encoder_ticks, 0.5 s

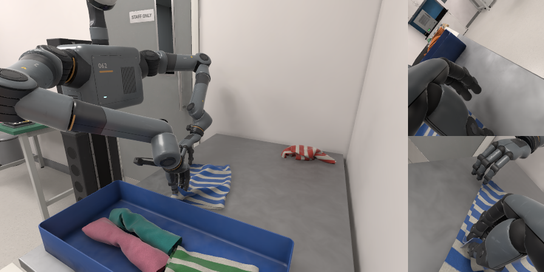R joints 61 61 -82 109 112 -46 -66, 449 -90 837, -1 4 -100, -29 96 4, 0, tips 17 44 121, 24 58 124, 6 57 124, -13 53 121. L joints 63 79 -100 129 123 -18 -84, 345 115 824, 10 -22 -97, 20 96 -20, 56, tips 17 -11 124, 27 -83 125, 6 -83 125, -16 -83 121. Torso joints 689. Base. Camera 855 -632 1260, -46 83 -32, 88 48 0
2737,2745,1112,3283,3322,1529,1294,0,17,44,121,24,58,124,6,57,124,-13,53,121,2761,2943,905,3519,3447,1841,1088,56,17,-11,124,27,-83,125,6,-83,125,-16,-83,121,689,0,0,2048

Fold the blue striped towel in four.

2725,2739,1112,3268,3321,1530,1279,13,17,31,124,24,60,124,6,60,124,-13,60,121,2745,2940,919,3510,3463,1834,1070,58,18,-8,124,27,-82,125,6,-84,125,-16,-83,121,689,0,0,2048
